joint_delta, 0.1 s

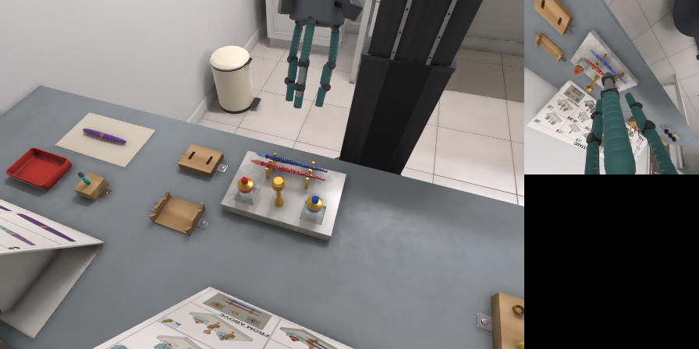R joints 105 -90 57 147 7 -63 100, 358 -196 178, 51 2 -86, -86 -1 -51, 58. Torso joints 977. Camera 828 -68 571, -54 -27 -80, -37 93 -6

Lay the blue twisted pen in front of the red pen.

R503500498498494505499502
